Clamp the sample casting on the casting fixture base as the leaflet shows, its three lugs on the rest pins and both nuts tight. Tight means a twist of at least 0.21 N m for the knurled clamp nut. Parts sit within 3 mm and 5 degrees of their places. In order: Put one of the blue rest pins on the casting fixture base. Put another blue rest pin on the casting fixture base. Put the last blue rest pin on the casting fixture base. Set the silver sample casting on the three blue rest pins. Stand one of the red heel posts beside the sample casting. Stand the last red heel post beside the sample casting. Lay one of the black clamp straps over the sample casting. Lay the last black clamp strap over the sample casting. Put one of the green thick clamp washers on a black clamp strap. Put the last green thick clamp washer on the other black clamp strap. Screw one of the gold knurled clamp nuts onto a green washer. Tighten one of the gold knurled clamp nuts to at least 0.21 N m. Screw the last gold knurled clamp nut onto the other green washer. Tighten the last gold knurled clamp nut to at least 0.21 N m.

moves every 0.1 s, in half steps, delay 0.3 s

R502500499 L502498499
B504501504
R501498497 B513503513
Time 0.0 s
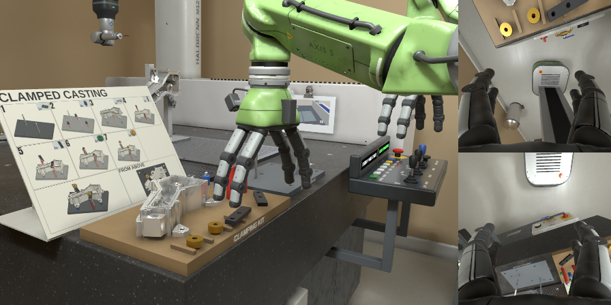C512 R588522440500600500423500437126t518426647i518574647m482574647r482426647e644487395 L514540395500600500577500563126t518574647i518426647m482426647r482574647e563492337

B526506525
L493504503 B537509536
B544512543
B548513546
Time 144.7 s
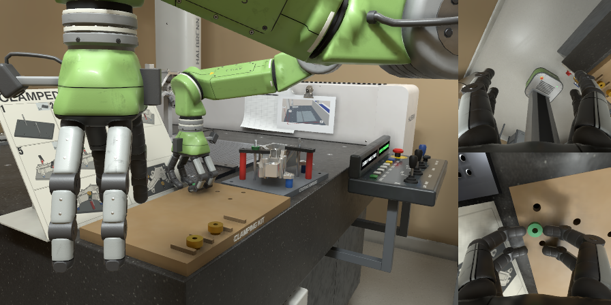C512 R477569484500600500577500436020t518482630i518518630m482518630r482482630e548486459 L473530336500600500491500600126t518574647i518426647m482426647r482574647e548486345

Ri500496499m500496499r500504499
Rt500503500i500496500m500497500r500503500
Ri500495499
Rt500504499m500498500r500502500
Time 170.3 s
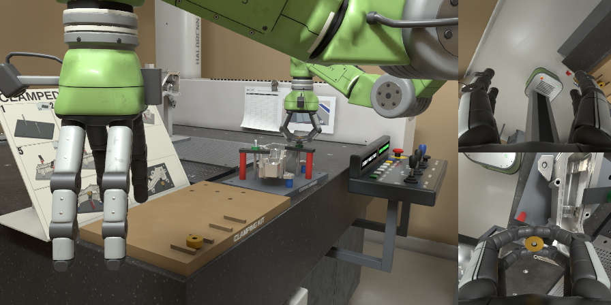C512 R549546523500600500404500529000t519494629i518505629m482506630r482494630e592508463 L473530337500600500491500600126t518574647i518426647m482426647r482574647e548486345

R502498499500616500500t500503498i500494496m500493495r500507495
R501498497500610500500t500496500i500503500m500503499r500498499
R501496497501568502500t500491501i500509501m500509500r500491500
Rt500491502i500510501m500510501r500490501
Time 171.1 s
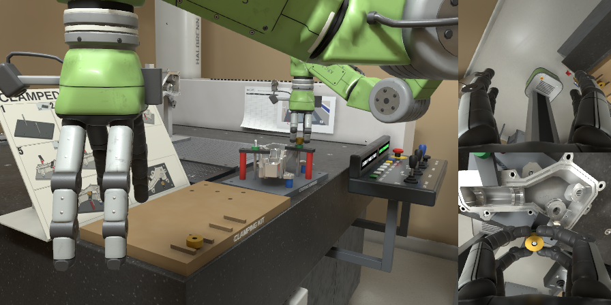C512 R549546523499600500515500599010t519486630i518512630m482512630r482487630e592511464 L473530337500600500491500600126t518574647i518426647m482426647r482574647e548486345

R502498499500406500500
R501498497500386500500i500499500
R501498497500384500500
R504500498500384500500
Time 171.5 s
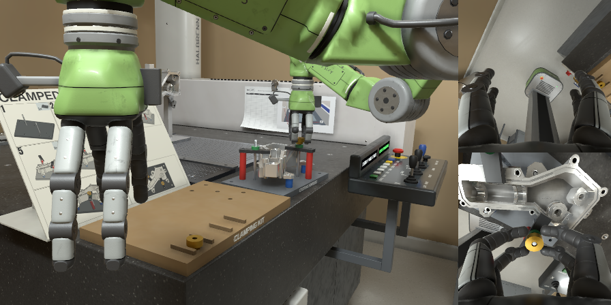C512 R549546523500600500498500600016t518484630i518516631m482516630r482483631e591510464 L473530337500600500491500600126t518574647i518426647m482426647r482574647e548486345

R502500499500382500500
R502498499500382500500
R502498499500384500500
R502498499500384500500
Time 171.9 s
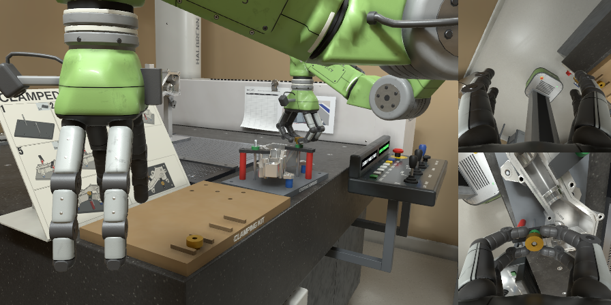C512 R549546523500600500422500562015t518484630i518516630m482516630r482484631e592509464 L473530337500600500491500600126t518574647i518426647m482426647r482574647e548486345

R502500499500382500500
R502500499500382500500
R502498499501384502500
R501498497501384502500
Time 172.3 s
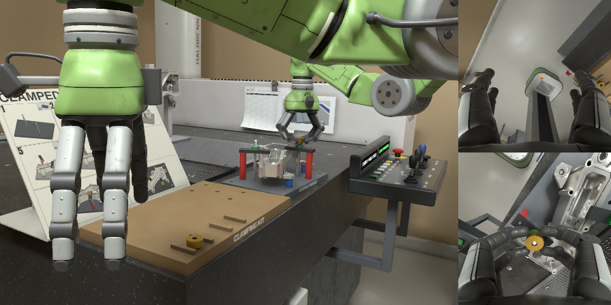C512 R549546523500600500403500478015t518484630i518516630m482516630r482484631e592507463 L473530337500600500491500600126t518574647i518426647m482426647r482574647e548486345

R502498499502384499500
R502498499502384499500
R501498497500384500500
R502498499500382500500
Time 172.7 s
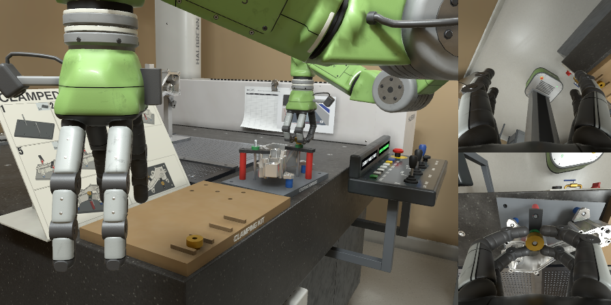C512 R549546523500600500457500410015t518484630i518516630m482516630r482484631e593505462 L473530337500600500491500600126t518574647i518426647m482426647r482574647e548486345

R502500499500382500500
R502500499500384500500
R502498499500384500500
R504498498501384502500
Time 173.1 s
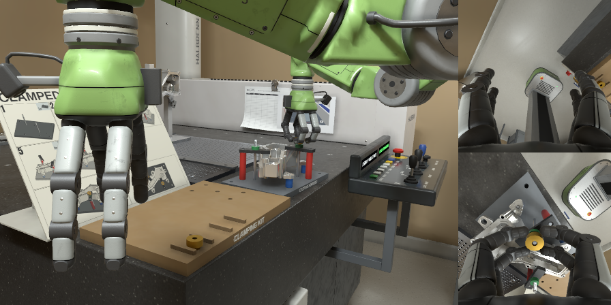C512 R549546523500600500544500410015t518484630i518516630m482516630r482484631e593502462 L473530337500600500491500600126t518574647i518426647m482426647r482574647e548486345

R504498498501382502500t501502500i500497500m500497500r500503500
R502498499500382500500t501505500i500495500m500495500r500505500
R502498499500382500500r500505500
R502500499500382500500t500504500i500495500m500495500r500505500
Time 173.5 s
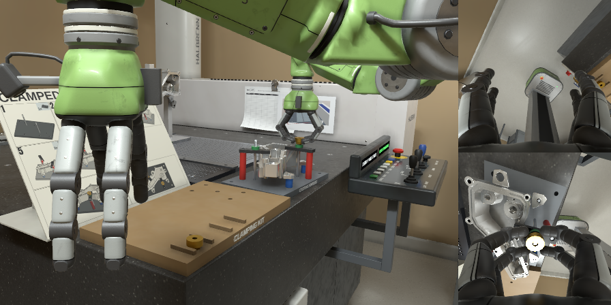C512 R549546523500600500598500478015t518484630i518516630m482516630r482484631e593498461 L473530337500600500491500600126t518574647i518426647m482426647r482574647e548486345

R502500499501392502500t500503500i500495500m500495500r500505500
R502498499501434502500t500503500i500495500m500495500r500505500
R502498499500486500500t500504500i500500499m500495500r500500499
R502498499500546500500t500504500i500500499m500496500r500499499
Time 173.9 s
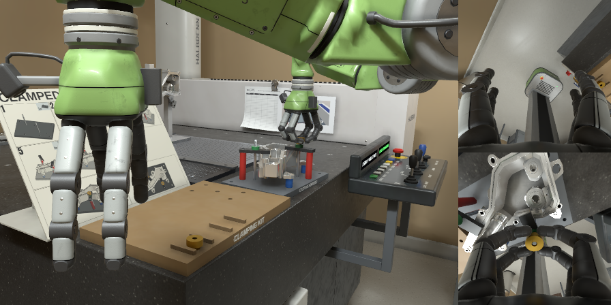C512 R549546523500600500571500571005t519490631i518510631m482510631r482490631e594494461 L473530337500600500491500600126t518574647i518426647m482426647r482574647e548486345

R500500500500594500500t500502499i500499499m500499499r500502499
R500498500500614500500t500502498i500493497m500495497r500507497
R502498499500618500500t500505496i500488494m500490494r500512494
R500498500500618500500t500507495i500486493m500487492r500514492
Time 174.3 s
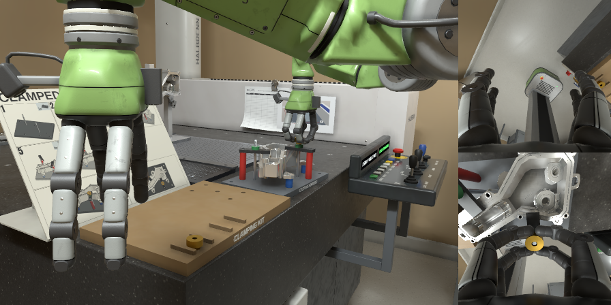C512 R549546523500600500568500573001t519493631i518509631m482507631r482491631e594494461 L473530337500600500491500600126t518574647i518426647m482426647r482574647e548486345

R500498500500618500500i500488493
R500498500500618500500i500488493m500488492
R502498499500618500500r500512493
R502496499500616500500
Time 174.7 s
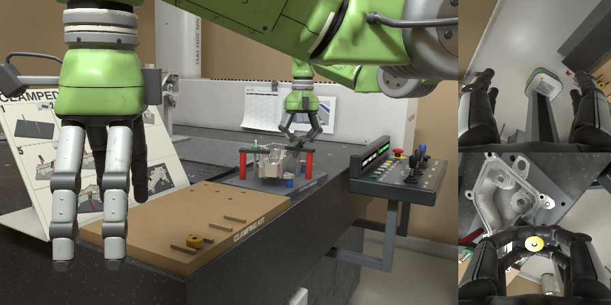C512 R549546523500600500600500494000t519494630i518506630m482506630r482494630e594498461 L473530337500600500491500600126t518574647i518426647m482426647r482574647e548486345

R500498500500618500500
R500498500500618500500
R502496499500616500500t499507496
R502498499500616500500
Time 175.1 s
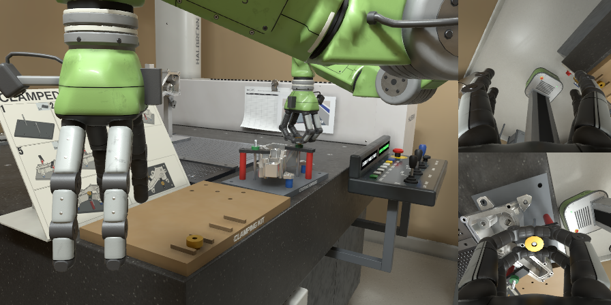C512 R549546522500600500557500418000t519494630i518506630m482506630r482494630e593501461 L473530337500600500491500600126t518574647i518426647m482426647r482574647e548486345

R502498499500618500500
R502498499498618501500m500487492
R502498499498618501500
R502498499500618500500
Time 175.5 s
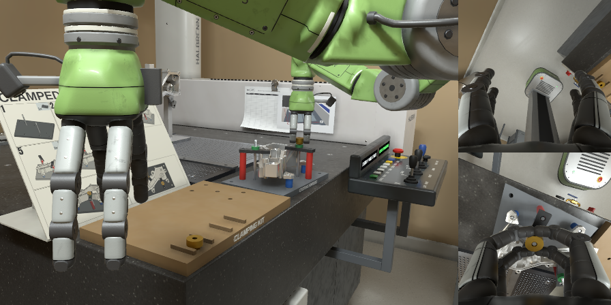C512 R549546523500600501471500404000t518494630i518506630m482506630r482494630e593504462 L473530337500600500491500600126t518574647i518426647m482426647r482574647e548486345

R502498499500616500500
R502498499498616501500
R502498499498618501500
R502498499500618500500
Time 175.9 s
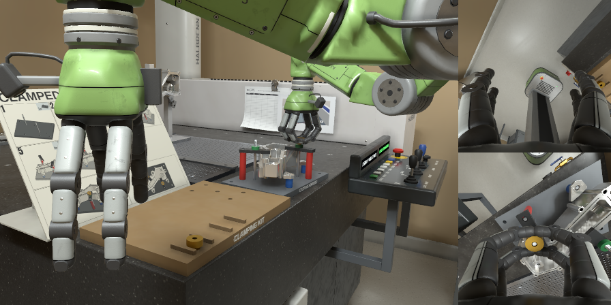C512 R549546523500600500407500463000t518494630i518506630m482506630r482494630e592507463 L473530337500600500491500600126t518574647i518426647m482426647r482574647e548486345

R502498499500616500500
R502498499500616500500
R502498499500618500500
R502498499500618500500t500503497i500493496m500493495r500508495
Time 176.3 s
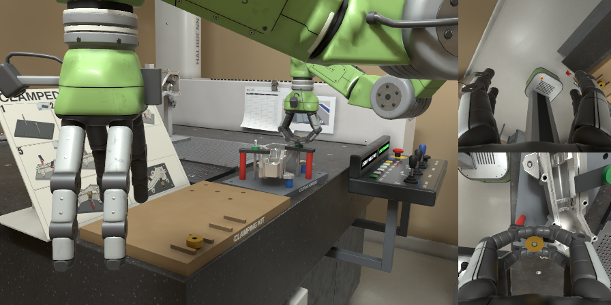C512 R549546523500600500413500550000t518494630i518506630m482506630r482494630e592509463 L473530337500600500491500600126t518574647i518426647m482426647r482574647e548486345

R502498499500600500500t500496499i500503499m500502498r500498498
R502498499500518500500t500491500i500509500m500509500r500491500
R501498497500430500500t500491502i500510501m500510501r500490501
R501496497501390502500t500492501i500510501m500510501r500491501
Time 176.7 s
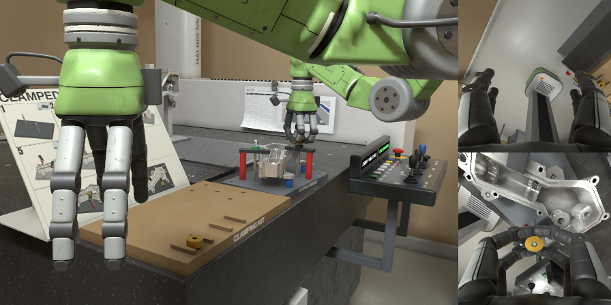C512 R549546523500600500494500600000t518493630i518506630m482506630r482494630e591510464 L473530337500600500491500600126t518574647i518426647m482426647r482574647e548486345

R502498499500382500500t500497501i500504501m500505501
R502500499500382500500m500501500r500499500
R502498499500382500500t500501500i500499500m500499500r500501500
R501500497500382500500
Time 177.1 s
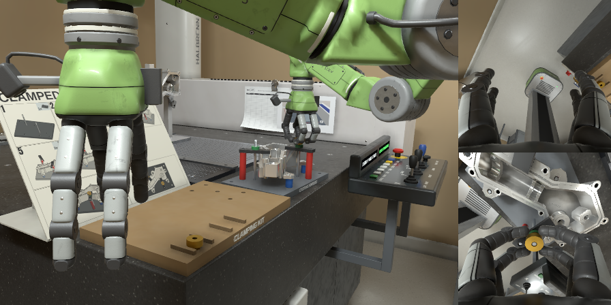C512 R549546523500600500457500590015t518484631i518515630m482515631r482485631e592510464 L473530337500600500491500600126t518574647i518426647m482426647r482574647e548486345

R502500499500382500500
R502498499500384500500t500501500
R504498498500384500500
R502498499500382500500
